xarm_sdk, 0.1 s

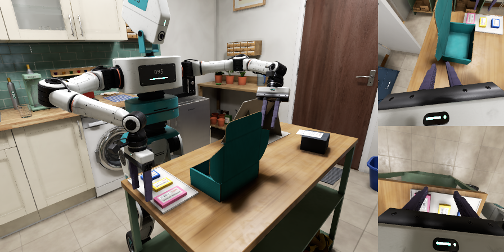R 480 -287 42, 0 -3 -100, -100 -7 0, 84. L 613 241 201, 24 -53 -82, -91 -41 0, 32. Base. Camera 1119 -525 504, -77 55 -32, 59 80 -4
right.set_servo_cartesian([479.8, -287.5, 42.5, 179.9, -1.6, -86.1])
right.set_gripper_position(560)
left.set_servo_cartesian([613.2, 240.9, 200.9, 179.9, -35.2, -65.7])
left.set_gripper_position(211)
base.move(0.0, 0.0, 0.0)

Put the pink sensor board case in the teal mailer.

right.set_servo_cartesian([492.7, -248.6, 67.6, 179.8, -8.4, -85.4])
left.set_servo_cartesian([613.3, 241.2, 200.5, 179.9, -35.3, -65.7])
base.move(0.1, 0.0, 0.0)
